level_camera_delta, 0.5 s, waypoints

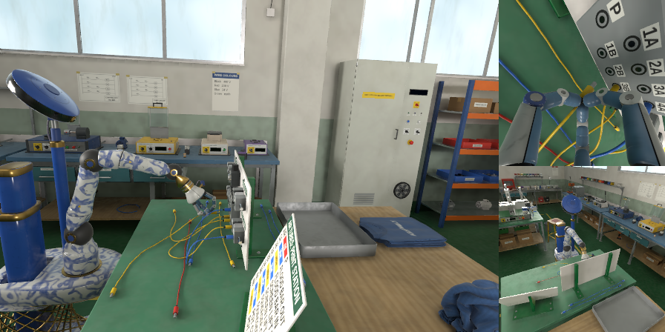R -152 553 1297, 66 75 5, 46 -35 -81, 5, tips 0 -10 132, 10 5 131, -9 6 132. Base. Camera 647, 1 24 97, 100 -4 0

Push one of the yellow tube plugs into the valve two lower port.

R529501498502508494495t500502499i499500499m503497498 B500500500
